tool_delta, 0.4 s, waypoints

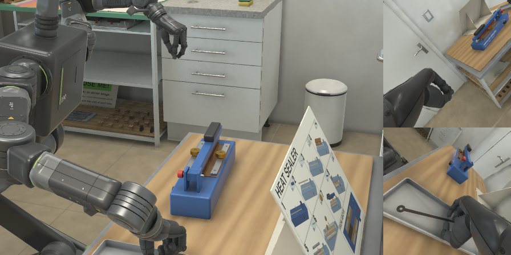R -71 726 1000, 6 100 -3, 40 0 92, 4, tips 18 33 106, 18 61 108, 6 43 74, -10 40 66, -21 40 59. L -59 538 1916, 14 99 -10, -81 17 56, 0, tips 13 -42 123, 23 -47 125, 6 -53 125, -10 -42 60, -22 -41 55. Base. Camera 753, 0 39 92, 100 1 0

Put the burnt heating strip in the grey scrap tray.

R531529448498501529499t500500500i500501501m500500500r500500499l500499501 L500500500500500500500t501496499i501497501m500500500r500500499l501500500 B500500500
